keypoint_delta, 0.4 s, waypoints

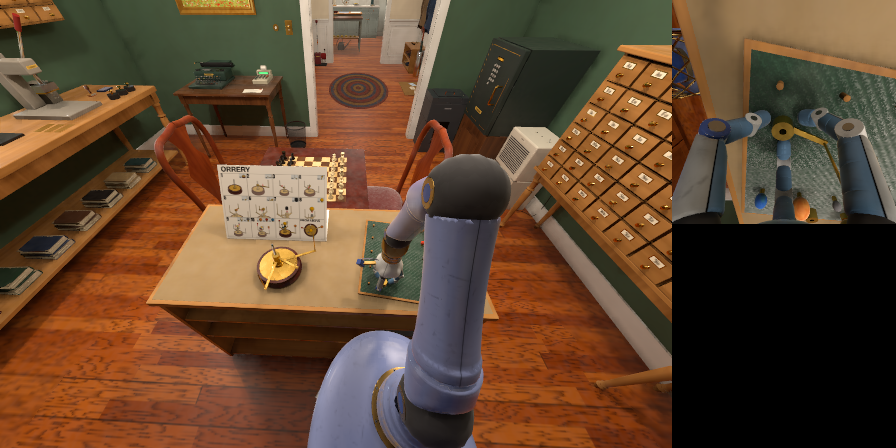R 165 714 385, -1 100 0, 49 1 87, 36, tips 0 -26 146, 23 13 146, -23 13 146. Base. Camera 741, 0 74 68, 100 0 0

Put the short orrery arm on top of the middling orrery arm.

R500500500505500508496499492t500504500i496498500m504498500 B500500500
